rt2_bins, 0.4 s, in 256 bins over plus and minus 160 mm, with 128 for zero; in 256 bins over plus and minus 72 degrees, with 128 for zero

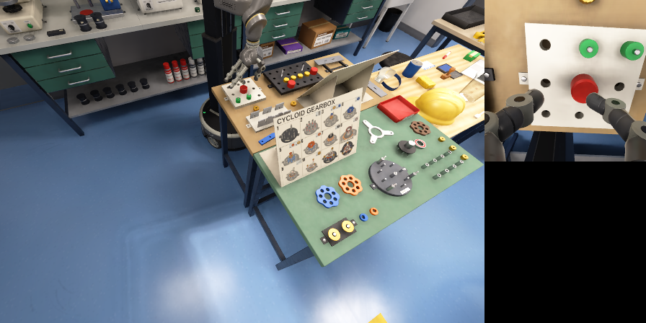R 347 -289 917, 0 1 -100, -46 -89 -1, 51, tips 0 -38 176, 30 125 157, 0 36 178, -30 125 157. Base. Camera 852 -1098 1588, -29 45 -84, 81 59 4

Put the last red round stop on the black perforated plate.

0 115 114 119 128 128 128 169 128 128 128 128 128 128 128 128 128 128 128 128 128 128 128
